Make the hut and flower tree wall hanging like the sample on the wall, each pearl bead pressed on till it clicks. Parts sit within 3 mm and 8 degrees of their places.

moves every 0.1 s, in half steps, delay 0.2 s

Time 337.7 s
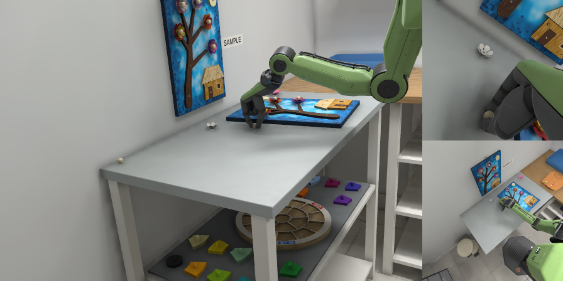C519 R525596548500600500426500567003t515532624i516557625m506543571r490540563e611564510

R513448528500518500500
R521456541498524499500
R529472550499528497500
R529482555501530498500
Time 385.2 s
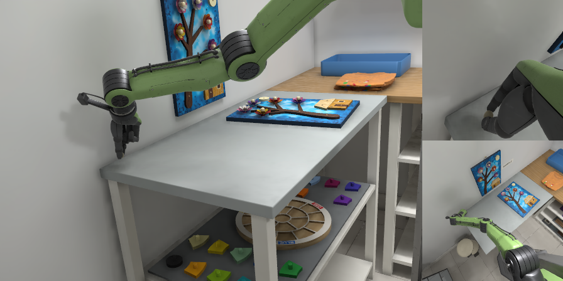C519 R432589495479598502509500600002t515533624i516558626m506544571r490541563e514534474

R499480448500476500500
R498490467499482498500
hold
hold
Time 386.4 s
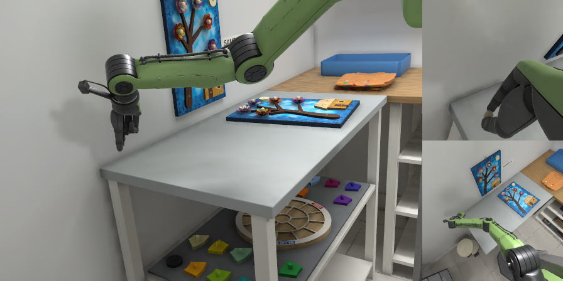C519 R436583490480598500500500600002t515533624i516558626m506544571r490541563e519536478

B500500432
B500500426
R501500502500502500500 B500500423
B500500421
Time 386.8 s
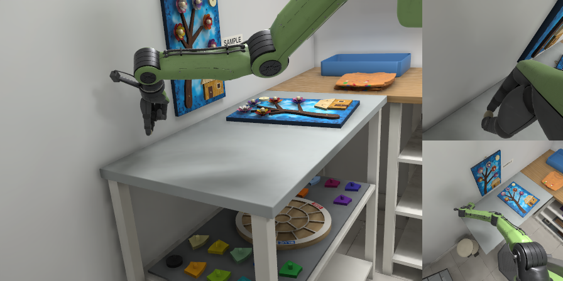C519 R449583515480598503515500599002t515533624i516558626m506544571r490541563e532536493

R502498499501500502500 B500500422
R502498499 B500500424
B500500429
R500500500 B500500436
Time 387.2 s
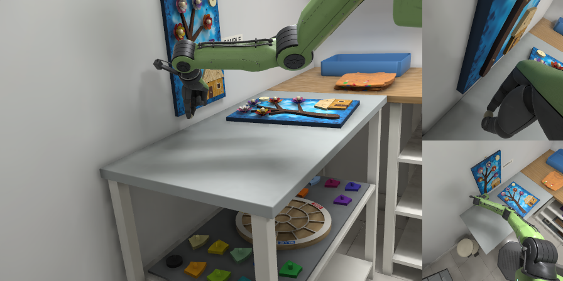C519 R476583549481598508538500593002t515533624i516558626m506544571r490541563e552536508

B500500446
B500500456
R500498497 B500500467
R499498497 B500500479
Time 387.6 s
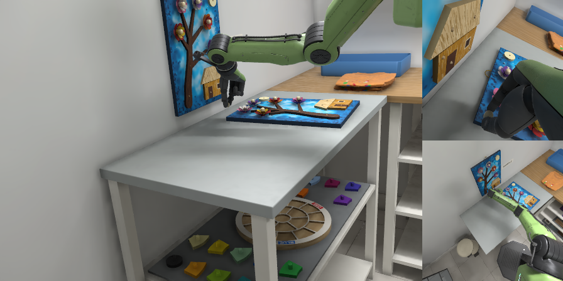C519 R509583575483598512557500582002t515533624i516558626m506544571r490541563e571536517

hold
R497500498
hold
hold
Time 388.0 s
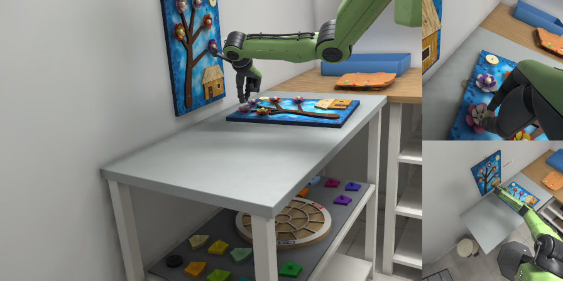C519 R521583581484598513562500578002t515533624i516558626m506544571r490541563e579536519

hold
hold
R504510512502490497500
R507520523503480495500
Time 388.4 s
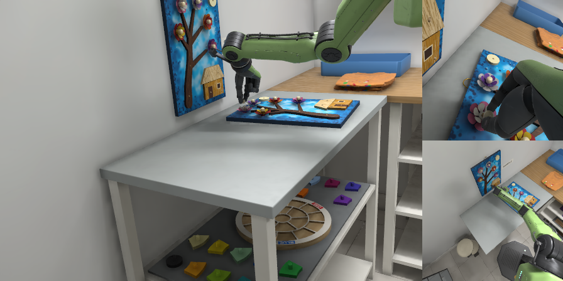C519 R520583580483598513562500578002t515533624i516558626m506544571r490541563e578536519

R506520520502484497500
R502512508
hold
R499502497
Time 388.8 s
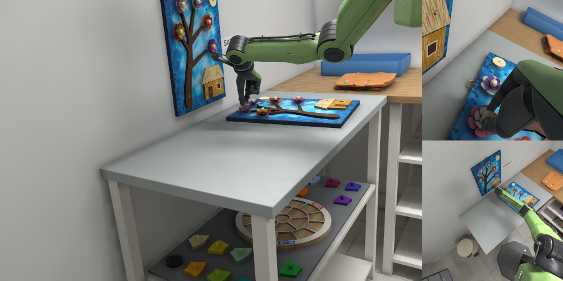C519 R521586584485598513554498584002t515533624i516558626m506544571r490541563e580536520

hold
hold
hold
R500502500
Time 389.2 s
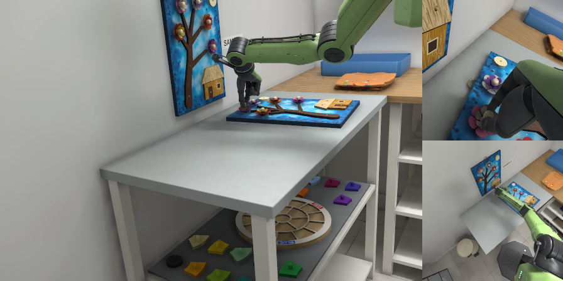C519 R521587584484598513554498584002t515533624i516558626m506544571r490541563e580536520

R500506500e500506500
Re500508500
hold
hold
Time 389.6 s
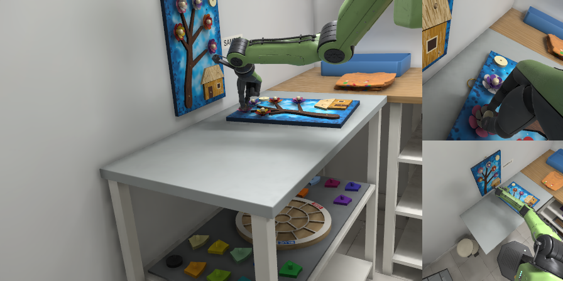C519 R521588584484598513554498584002t515533624i516558626m506544571r490541563e580537520

hold
Rt500503500m500500499
Rt500501500i500498500
Rt500500499i500501500m500500501
Rt500499500i500502500m500500501
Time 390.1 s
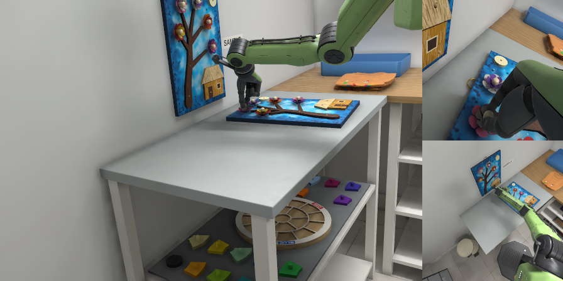C519 R521587584484598513554498584002t515533624i516558626m506544571r490541563e580537520

Rt500497500i500503500
Rt500498500
Ri499503500r500500501
hold
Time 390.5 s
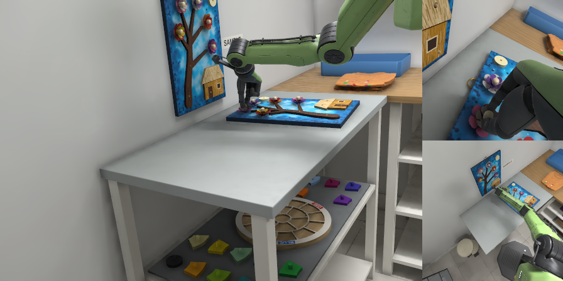C519 R521587584484598513554498584005t515531624i516560626m506544571r490541563e580537520

Rm500500501
R498498499t500497500i500504500m500500502r500499501
R498494499500502500500r500499502
R498488499500504500500t500498500m500500502
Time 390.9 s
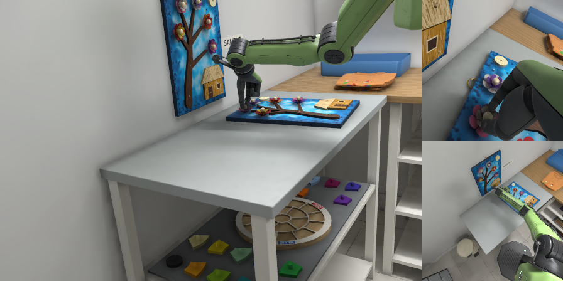C519 R521587584484598513554498584007t515530624i515562626m506544571r490541563e580537520

R501480498500508500500
R501466498500510500500r500500501
R500456500500512500500
R500464500500510500500
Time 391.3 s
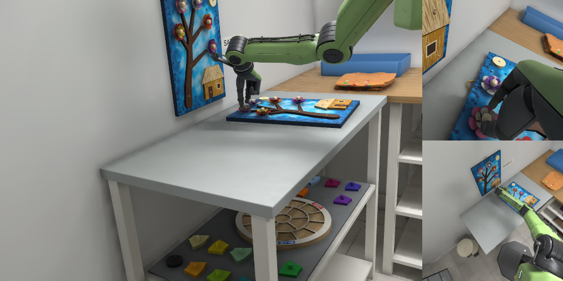C519 R521585584484598513557498582011t515528624i515565626m507544574r490540565e579537520

hold
hold
hold
hold
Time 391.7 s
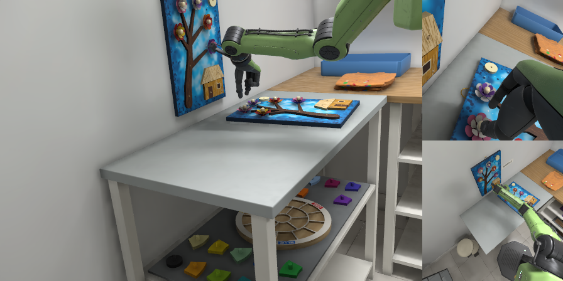C519 R521578584485598514562498578011t515528624i515565626m507544574r490540566e578535521

hold
Rt508503501i499506500m500500502
Rt532519495i499529499m499502519r500499510
Rt548537482i502554489m496536548r498514540
Rt542552465i509564476m496589539r494560552
Rt514556457i510545476m499604505r493601521
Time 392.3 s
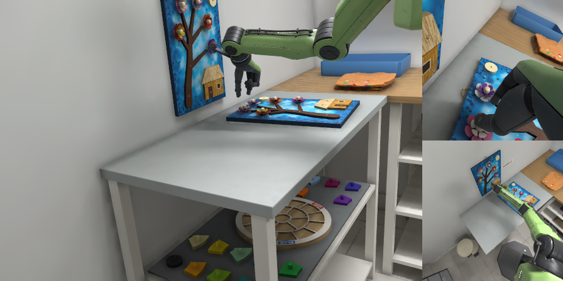C519 R521579584486598514562498579011t536537623i514583626m506544587r490539572e578535521

Rt492542466i509524482r495586494
Rt492521482i505509492
Rt493506496i500497503m501503497r500510492
Rt498491507i493471522m500476515r500488509
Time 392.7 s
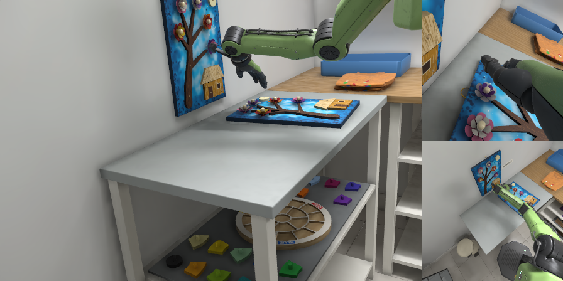C519 R521579584486598514562498579030t562599577i525640601m504649606r483636606e578535521

Rt491477513i491438529m500423516r503445518
Rt481463511i493420518m501400479r506409492
Rt469456499i498436504m502426456r506420457
Rt472464493i501466496m502469460r502457452
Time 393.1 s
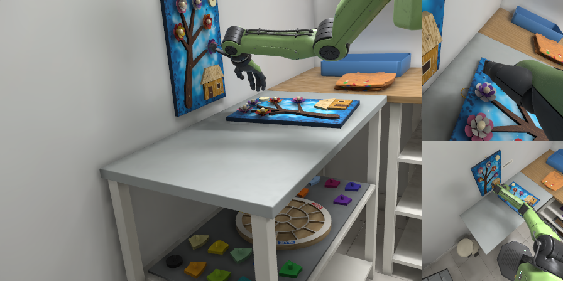C519 R521579584485598514562498579000t554587587i518599626m504597625r485603620e578535521

Rt483479494r500490472
Rt492491498i500497499m500498493r501498493
Rt496497498i500496499m500499495r500500494
R524504508506496494500i500496499m500500496
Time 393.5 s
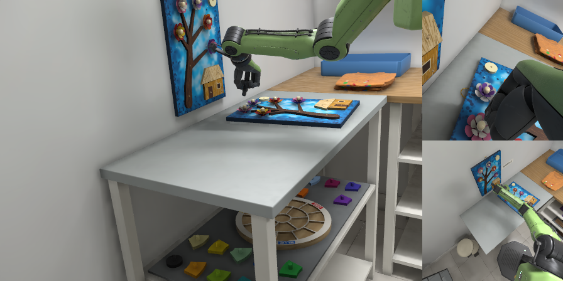C519 R521579584485598514562498579000t524547582i517550625m506544579r489540571e578535521

R557512519515488488500i500498500
R576514526518482486500i500501500
R576512522518480483500
R567508514515478483500
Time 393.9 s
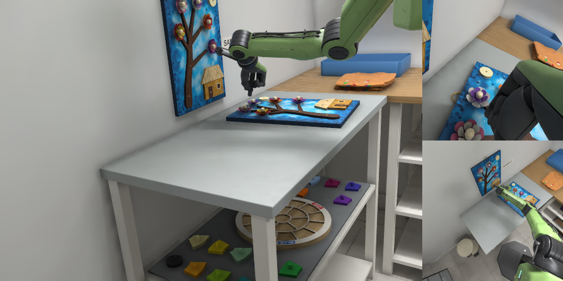C519 R529580586490597520557489581000t521544580i517547624m506544574r490540566e584535523

R559508508515478483500i500502501
R553506502512476484500i500502501
R547504496511474483500
R531504496506482487500
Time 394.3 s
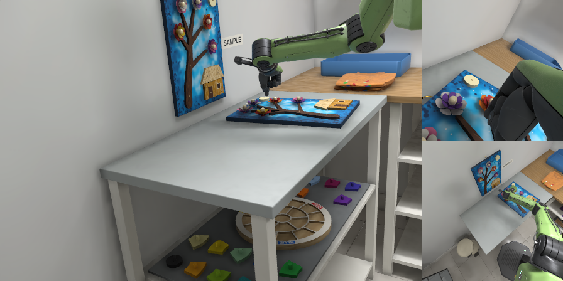C519 R543582590498595531541473587000t521544580i518546624m506544574r490540566e601533526

R511502497
hold
R498500499500500500500
hold
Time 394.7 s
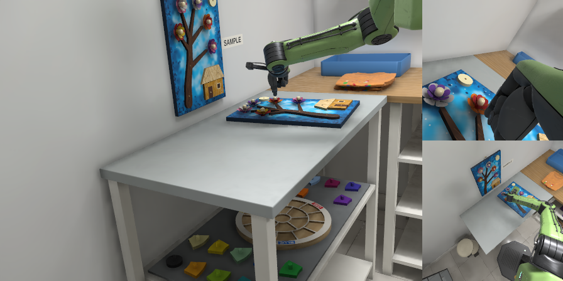C519 R548583589501594534529467590000t521544580i518548625m506544574r490540566e610528528

hold
B500500493
B500500478
R502500501 B500500462
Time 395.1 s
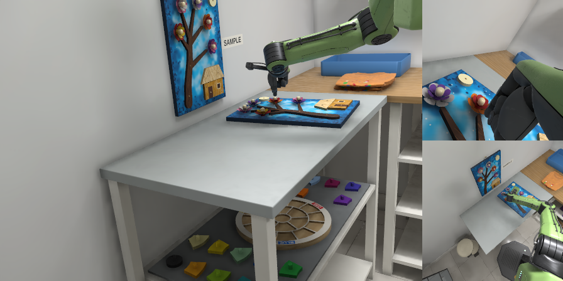C519 R548583589501594534529467590000t521544580i518548625m506544574r490540566e610528528

B500500456
B500500463
B500500481
R496498498
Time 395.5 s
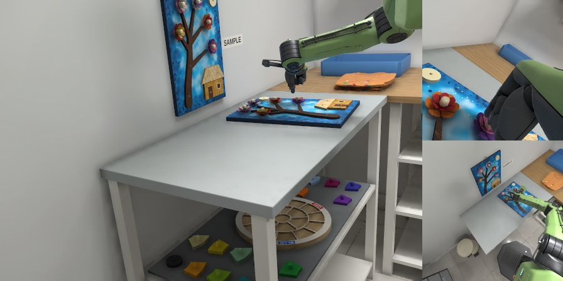C519 R568583595505594534539467586000t521544580i518548625m506544574r490540566e620528528

hold
hold
hold
hold
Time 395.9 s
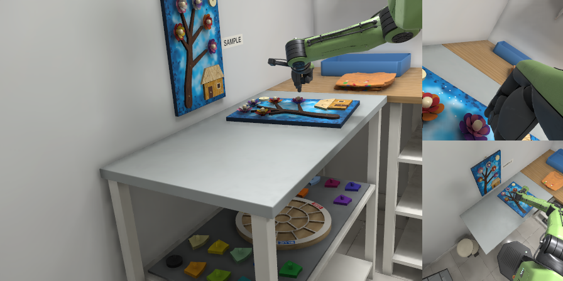C519 R571583596505594534540467585000t521544580i518548625m506544574r490540566e624528527

hold
R496504498
R495508497497498501500
R495510496
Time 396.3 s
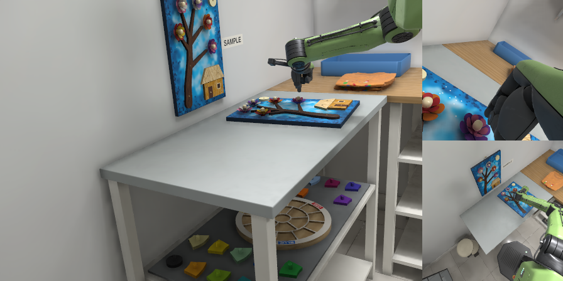C519 R570583595505594534540467585000t521544580i518548625m506544574r490540566e624528527

R497510497497498501500
R498510499
R498510499499498502500
R500512500499498502500
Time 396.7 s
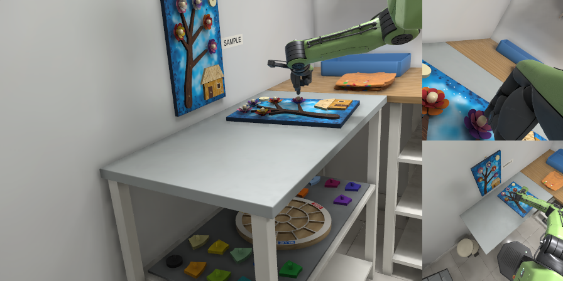C519 R570585595504595532539469587000t521544580i518548625m506544574r490540566e623530527

R503512499497498501500
R503512499
R503516499
R504518502497498501500
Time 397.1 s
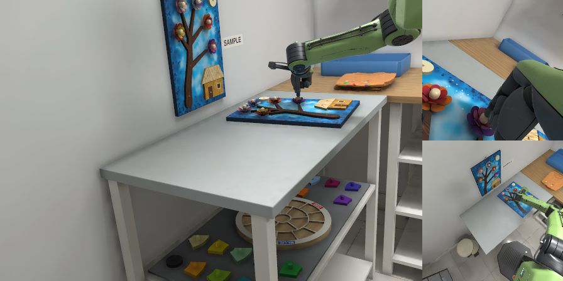C519 R569586595503595531539470587000t521544580i518549625m506544574r490540566e624530526

R504522500i500498499
R506524501i500497499
R508530502496500500500
R508534502i500497499
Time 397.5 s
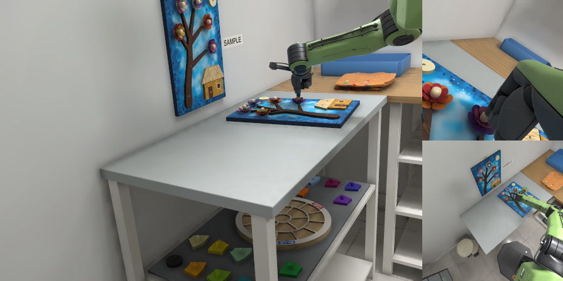C519 R569587595501595531538470588000t521544580i517551625m506544574r490540566e624530526

R499506506500500500500i500496499
Ri500495498
Ri501494498
Ri500498499
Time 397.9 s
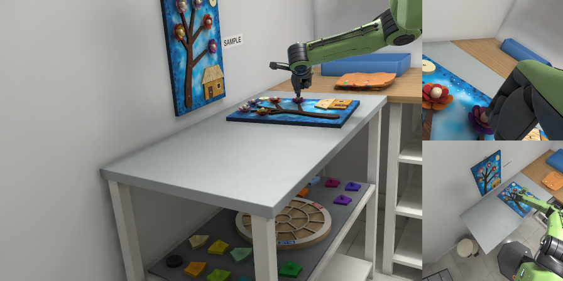C519 R569587595501595532538470588000t521544580i517550625m506544574r490540566e624530526

R499506497
R498508499498500499500i500499500
R500506500i500498499
R497496501500508500500
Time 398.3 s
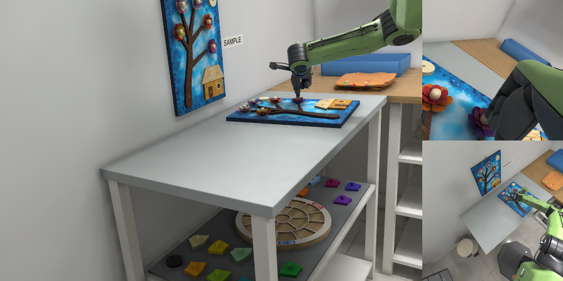C519 R569587596501595532538470588000t521544580i517546624m506544574r490540566e624530526

R493480501500516500500i499500500
R479474508500506500500i500499500
R463480518498484499500i500501500
R458490525498470499500i500502501
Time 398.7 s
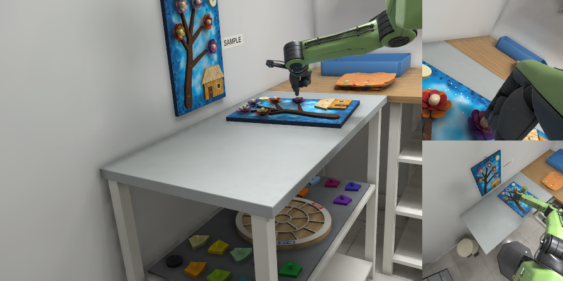C519 R569586596503595531543471585000t521544580i518545623m506544574r490540566e622531526

R459498523500466500500
R460500519503464499500
R460498515503464499500
R462496511505464498500
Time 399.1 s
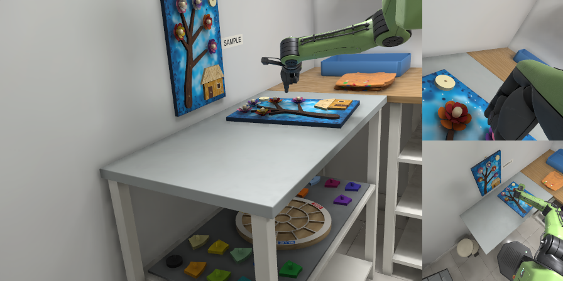C519 R559583601498595531525471592000t521544580i518548624m506544574r490540566e619531527

R465494510505464498500
R475496506504474500500
hold
R497500501
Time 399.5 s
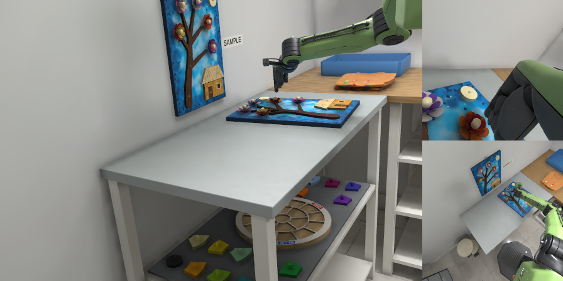C519 R551582603491594532500467595000t521544580i518548625m506544574r490540566e619530528

R500500500500500500500
hold
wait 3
R500498500
hold
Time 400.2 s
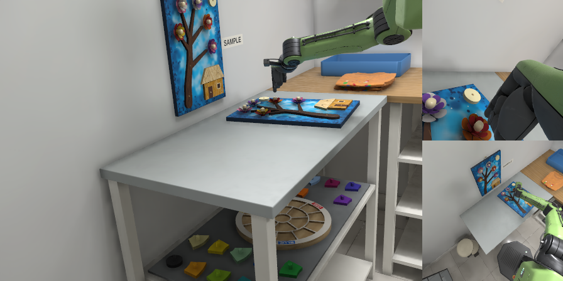C519 R551582603490594533498467594000t521544580i518548625m506544574r490540566e619529528

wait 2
R501502498
R500506496
R500510496497498501500
R500512496
R500512496
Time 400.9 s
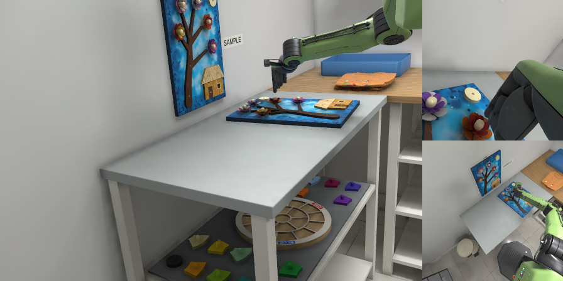C519 R551583603490594532498467594000t521544580i518548625m506544574r490540566e620529528

R501510498498498499500
R500510500
R500510500499498502500
R500512500499498502500
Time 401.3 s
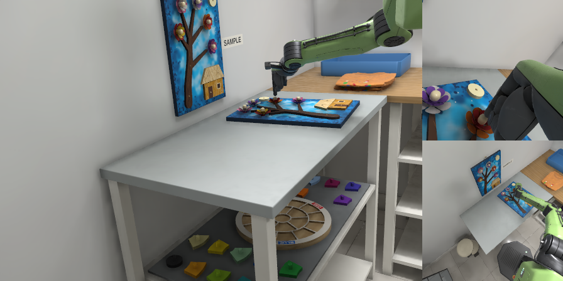C519 R551586602490594531496468595000t521544580i518548625m506544574r490540566e620530527

R503512499498498499500
R504516500
R504522502
R505526503496500498500
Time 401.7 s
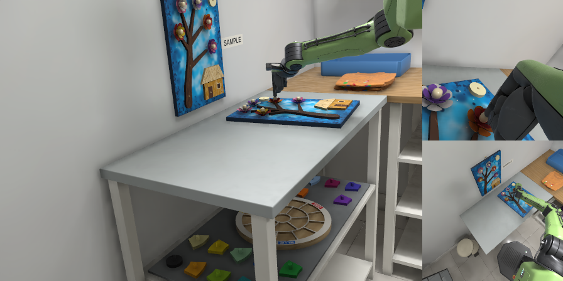C519 R551586602488594531495469595000t521544580i517549625m506544574r490540566e619531527

R508528502i500498499
R508532502496498498500
R509536504i500497499
R510540502495500497500i501493498
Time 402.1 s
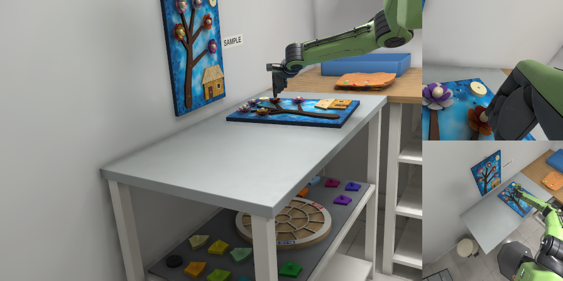C519 R551587602488594530495469595000t521544580i517550625m506544574r490540566e619531526

R497506505498500499500
Ri500495498
Ri500495498
R501510498
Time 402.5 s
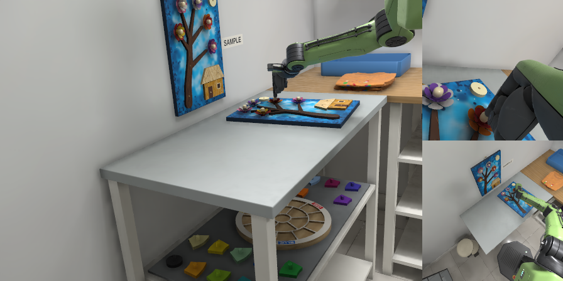C519 R550587603487594531493468595000t521544580i517547624m506544574r490540566e620531526

Ri499500500
R501510503498500499500i500499500
hold
hold
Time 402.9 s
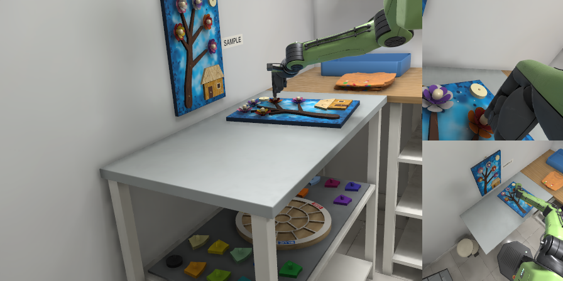C519 R550587603487594531493468595000t521544580i517546624m506544574r490540566e620531527

R498496499498506499500i499501500
R494478499500512500500
R469472501500504500500i499501500
R436480499499488497500i500501501
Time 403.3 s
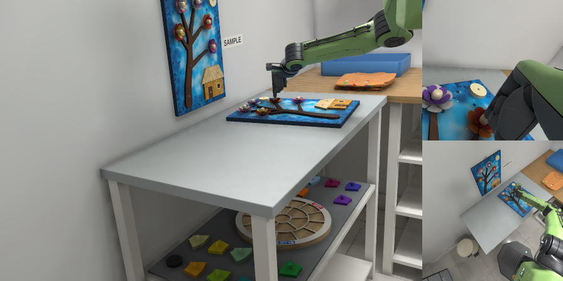C519 R550586603488594531496469595000t521544580i518545624m506544574r490540566e619531527

R416490496501474498500
R412494495503468497500i500502501
R440498496503476499500
R474498499502490501500
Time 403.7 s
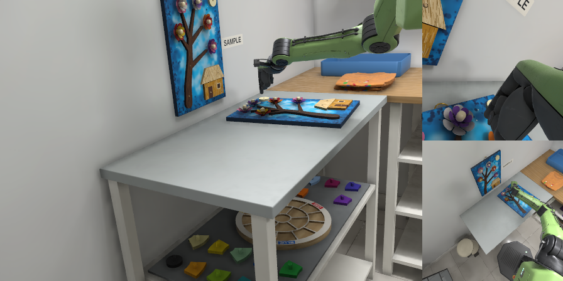C519 R536582603485594530486468594000t521544580i518546624m506544574r490540566e611534526

hold
hold
hold
hold
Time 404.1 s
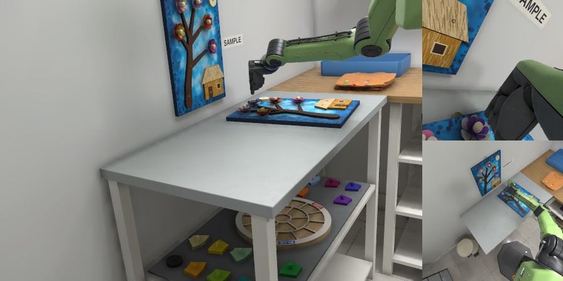C519 R531582602483594530479467592000t521544580i518548624m506544574r490540566e606536525

hold
R502504496
R501508494500498500500
R501512494
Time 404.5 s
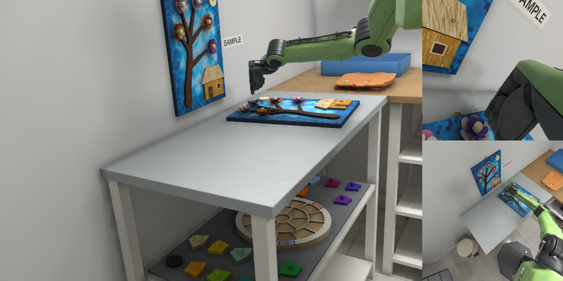C519 R531582602483594530479467592000t521544580i518548624m506544574r490540566e606536525

R500510496498498499500
R500512496
R499510497
R500510500499498502500
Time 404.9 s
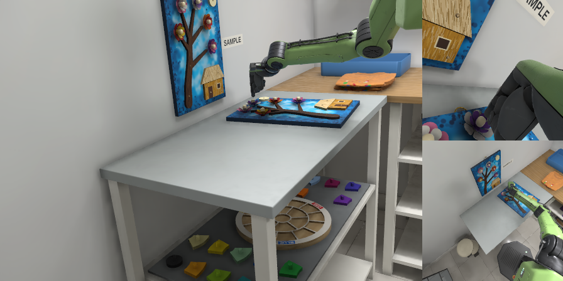C519 R531584601483594529477468592000t521544580i518548624m506544574r490540566e606536524

R500512500
R503512499500498500500
R503512499
R504518500498500499500
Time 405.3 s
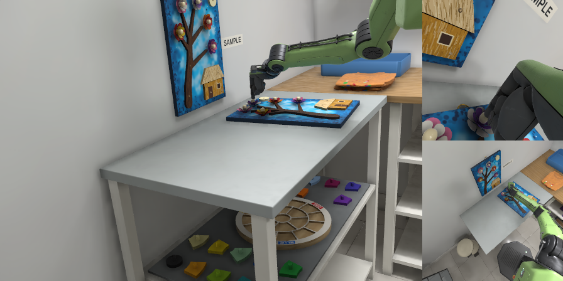C519 R531586601482594528476468592000t521544580i518548625m506544574r490540566e606537523

R504522502498500499500
R506526501i500498499
R506530501497500497500
R508534502497500497500i500497499
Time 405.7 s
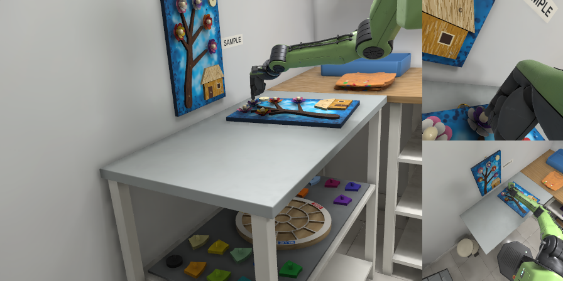C519 R531587601481594529476467591000t521544580i517550625m506544574r490540566e606537523

R508538502i499499500
R510538502496500498500i500498499
R510542502495500496500i500496499
R496506505498500499500i501494498
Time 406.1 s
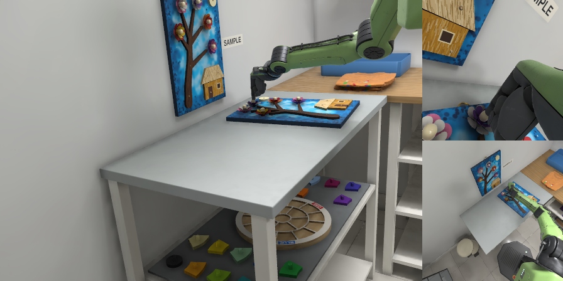C519 R531587601480594529475467591000t521544580i517551626m506544574r490540566e606537523

R495506506
Ri501494498
Ri500496499
hold
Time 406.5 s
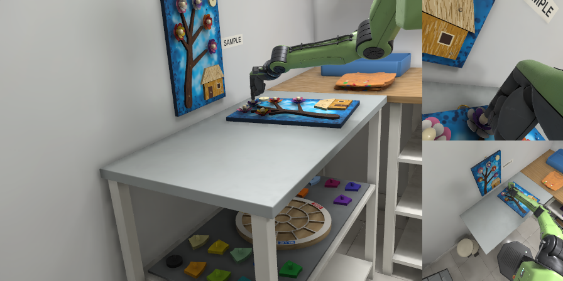C519 R530587602480594529475467591000t521544580i518546624m506544574r490540566e607537523

Ri500498499
R502508501
R502492496498504499500
R496478489
